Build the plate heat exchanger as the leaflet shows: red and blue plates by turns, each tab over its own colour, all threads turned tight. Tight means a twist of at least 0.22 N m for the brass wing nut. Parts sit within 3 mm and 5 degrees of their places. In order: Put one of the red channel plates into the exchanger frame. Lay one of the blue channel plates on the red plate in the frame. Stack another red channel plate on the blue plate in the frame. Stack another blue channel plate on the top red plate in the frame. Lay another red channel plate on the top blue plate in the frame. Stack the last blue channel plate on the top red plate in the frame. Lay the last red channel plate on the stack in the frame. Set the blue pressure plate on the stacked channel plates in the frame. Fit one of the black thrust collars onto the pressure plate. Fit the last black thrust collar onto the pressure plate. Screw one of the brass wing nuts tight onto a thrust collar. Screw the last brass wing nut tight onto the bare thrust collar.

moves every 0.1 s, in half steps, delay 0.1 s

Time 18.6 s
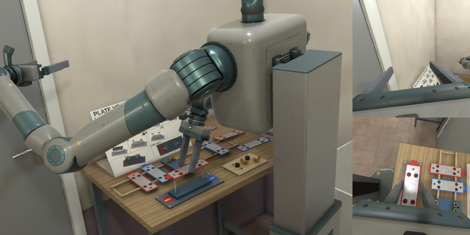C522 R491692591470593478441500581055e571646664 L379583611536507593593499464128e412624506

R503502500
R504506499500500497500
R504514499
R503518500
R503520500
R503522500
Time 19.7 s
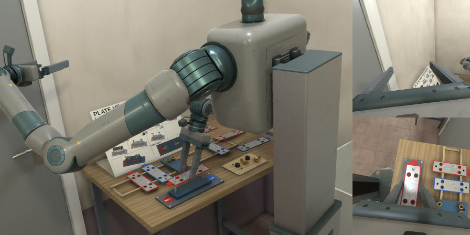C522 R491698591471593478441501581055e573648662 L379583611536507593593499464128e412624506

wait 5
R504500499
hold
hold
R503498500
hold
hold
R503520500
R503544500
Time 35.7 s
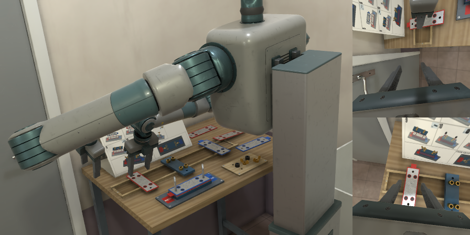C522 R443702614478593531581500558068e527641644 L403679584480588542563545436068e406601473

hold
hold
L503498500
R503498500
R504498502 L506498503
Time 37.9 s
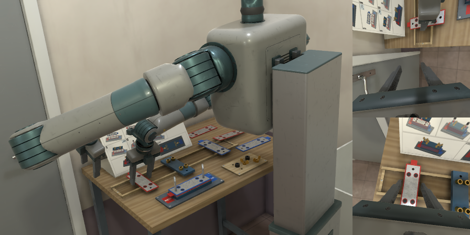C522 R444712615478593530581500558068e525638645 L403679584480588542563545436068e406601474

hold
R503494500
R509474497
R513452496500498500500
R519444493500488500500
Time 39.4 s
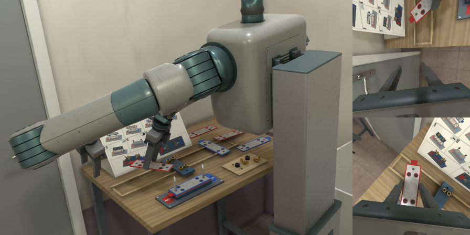C522 R456692608465593514537500593055e533627663 L403679584480588542563545437068e406601474

R552474476500450500500
R553480474500450500500
R556484475499450499500
R559490472499450499500
R560492473500452500500
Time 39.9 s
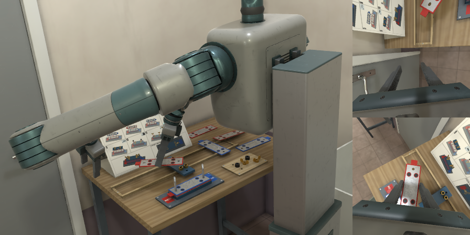C522 R466687603463593501502500600055e540620671 L403679584480588542563545437068e406601474

R563498473500452500500
R562498472500450500500e528474526
R560500473500450500500e525470526
R557500473500450500500
R554502476499452499500
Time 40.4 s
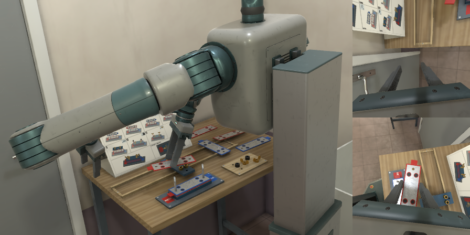C522 R478687597464593488467499594055e546615676 L403679584480588542563545437068e406601473

R553504477499456499500
R559506477500464500500
R564512475500474500500
R551516479500484500500e517508503
R531518487
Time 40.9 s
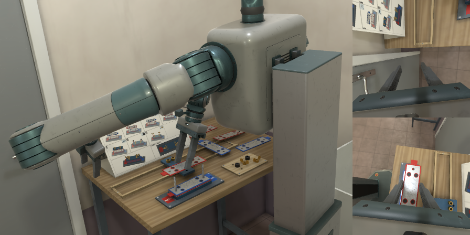C522 R488688593469593480444499583055e550613679 L403679584480588542563545436068e406601473

R513514496
hold
L503498500
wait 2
R503502500499500499500
R503508500
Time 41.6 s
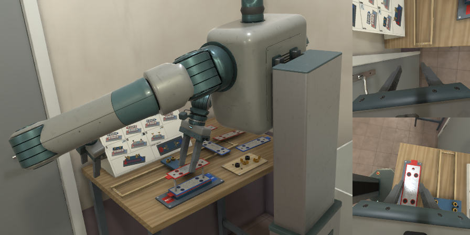C522 R492691591470593478441500581055e552614679 L403679584480588542563545436068e406601474

R503514500
R503520500
R503522500
R503522500
R503522500500500500500
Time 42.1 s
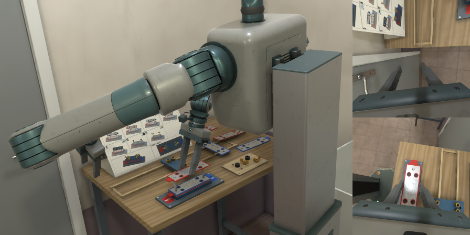C522 R492695591471593478441501581055e552616679 L403679584480588542563545436068e406601474

R501520499
R501514499
hold
hold
hold
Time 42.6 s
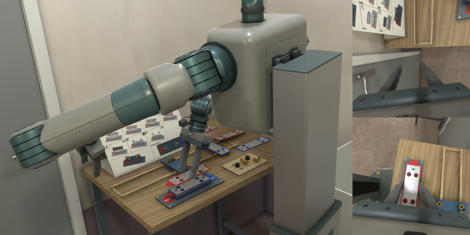C522 R492698591471593478441501581055e553618678 L403679584480588542563545437068e406601474

hold
R503514500
R504530502e504512496
R504540502e506518494
R503542500e507520493
R503534500e507518493
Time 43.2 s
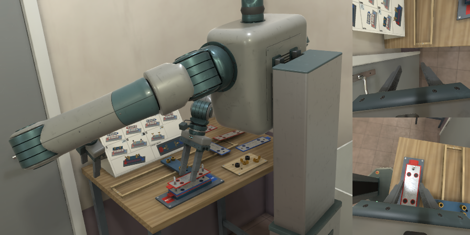C522 R492702592471593478441501581055e554620677 L403679584480588542563545436068e406601474

R504526499e506514494
R503514500e503508497
Re500502500
hold
hold
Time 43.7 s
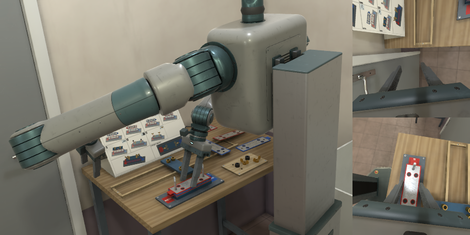C522 R492708592471593478441501581055e555623676 L404679584480588542563545436068e406601474

R503498500500500500513
hold
hold
hold
R504496502
R512478510
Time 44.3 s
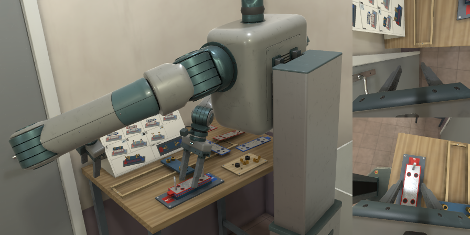C522 R492708592471593478441501581068e555623676 L403679584480588542563545437068e406601473

R525462526503500497500
R548462554507502490500e527448535
R570472577510502485500e539438541
R585486593512502480500e553434544
R592492600513502479500e561436541
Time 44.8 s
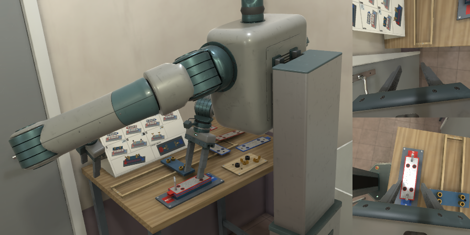C522 R498703599474595481442501581068e559617681 L403679584480588542563545437068e406601473

R594494601513502479500e566438537
R594494601513502479500
R594494601513500479500
R594494601515500478500
R594494601515502478500e567446521
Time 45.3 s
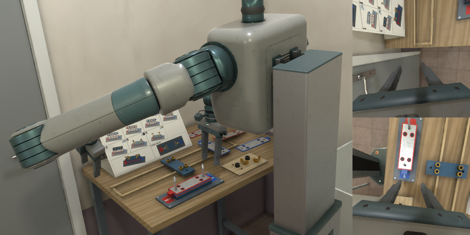C522 R518701622489599491443502582068e573604689 L404679584480588542563545436068e406601473

R594496601515502478500e567448519
R592496603515502481500e572450515
R594496601515502481500e569456509
R594494601516502479500e568458507
R594494601515502478500e575474500
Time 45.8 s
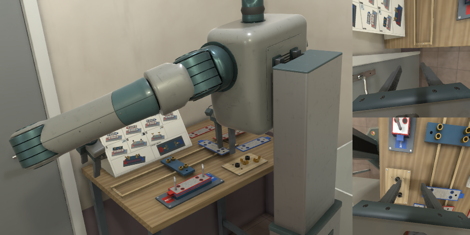C522 R537701643504600501444501583068e589594692 L404679584480588542563545436068e406601473

R594494601515502478500e581486495
R594496601515502478500e579488494
R594496601515500481500e570482492
R594496601516502479500e562478493
R592498600516502479500e563494487
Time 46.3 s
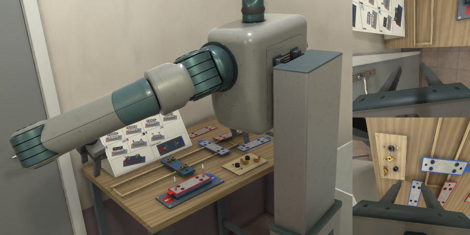C522 R556700664518598510445501584068e606590691 L404679584480588542563545436068e406601473

R590504597518502478500e554504487
R577522584515500481500e536510491
R561536567512500486500
R539532541
R521520519
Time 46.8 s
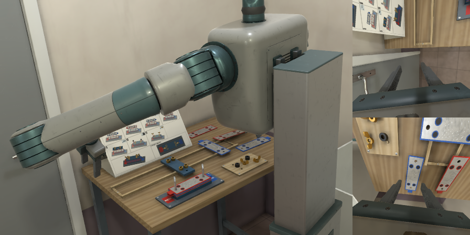C522 R571703681530594519446500584068e616590689 L404679584480588542563545436068e406601474

hold
R503500500
hold
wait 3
R499498496
hold
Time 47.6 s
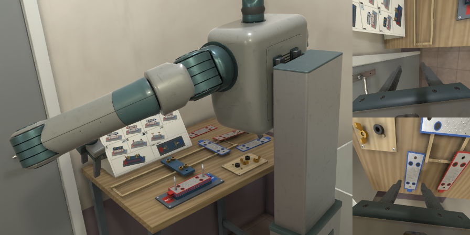C522 R573705683531593520446500584068e617590689 L404679585480588542563545436068e406601474

hold
hold
hold
R500518500
R500538500
R500548500500502500500
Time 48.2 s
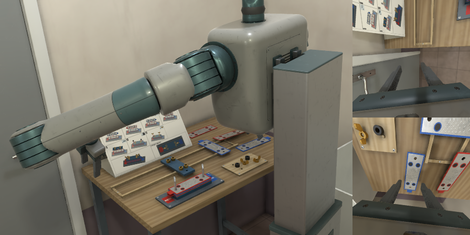C522 R573707683531593520446500584068e616591689 L404679584480588542563545436068e406601474

R500546500
R501536499
R500526497
R501514499
R501506499
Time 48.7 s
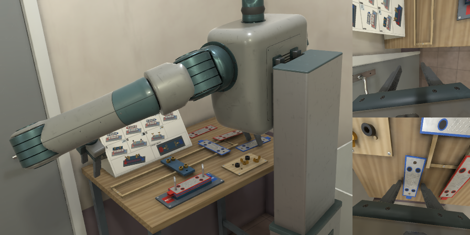C522 R573715683532593520447500585068e612596689 L404679585480588542563545436068e406601474

hold
hold
R501500499500500500474
hold
hold
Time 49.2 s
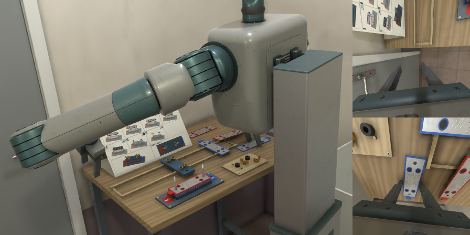C522 R573715683532593520447500585055e612596689 L404679584480588542563545436068e406601474

hold
R499488496
R493466490
R479444475e491480505
R460432452500498500500e471478511
R442428431
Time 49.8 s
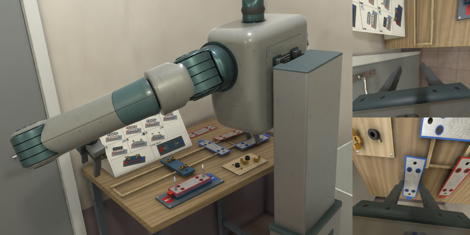C522 R571710681531593520447500585055e612594689 L404679585480588542563545436068e406601474

R431428416
R424428409
R423428408500498497500
R422432406e388500510
R419436403500498500500e377502504
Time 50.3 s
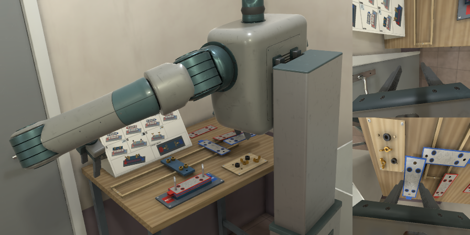C522 R556696664531593520445500584055e599593692 L404679584480588542563545436068e406601474

R416448400500498500500e364506497
R415462396e356514488
R414478395500496500500
R412488393
R411496392
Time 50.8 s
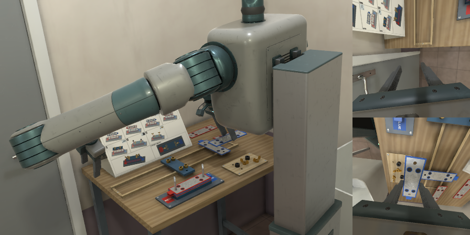C522 R538687644531593521444500583055e572595691 L404679584480588542563545436068e406601474

R411500392
R411500392499498501500e360530437
R411500392
R411500392499498501500
R409500393500498500500
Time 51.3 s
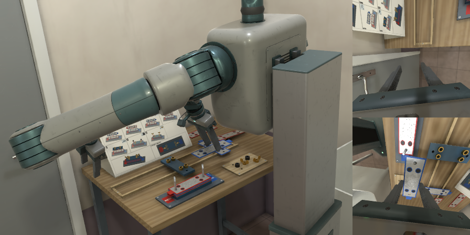C522 R521687624531593522443500582055e542602679 L403679584480588542563545436068e406601474

R411502394
R415502396499498501500
R423506405499498501500
R434510419499498501500
R452516441
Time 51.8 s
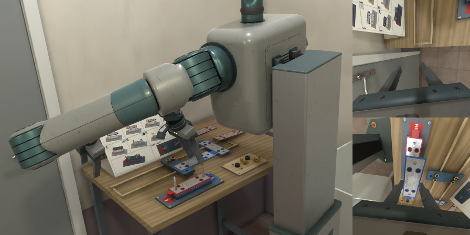C522 R501688601531592522442500581055e519608661 L403679584480588542563545437068e406601474

R473518465
R489516486
hold
R503504500
hold
